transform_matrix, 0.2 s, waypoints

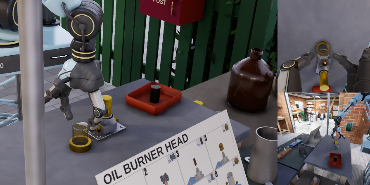R 513 60 91, -4 -1 -100, -93 -36 4, 58, tips 0 -42 176, 30 123 159, 0 39 178, -30 124 157. Camera 1458 -407 688, -74 51 -44, 54 84 7
matrix: 0.358 -0.933 -0.043 0.513 -0.934 -0.358 -0.013 0.060 -0.003 0.045 -0.999 0.091; gripper: 0.058; thumb: 0.000 -0.042 0.176; index: 0.030 0.123 0.159; middle: 0.000 0.039 0.178; ring: -0.030 0.124 0.157

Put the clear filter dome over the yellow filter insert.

matrix: 0.357 -0.933 -0.041 0.512 -0.934 -0.357 -0.014 0.060 -0.002 0.043 -0.999 0.068; gripper: 0.053; thumb: 0.000 -0.038 0.176; index: 0.030 0.124 0.158; middle: 0.000 0.036 0.178; ring: -0.030 0.125 0.157
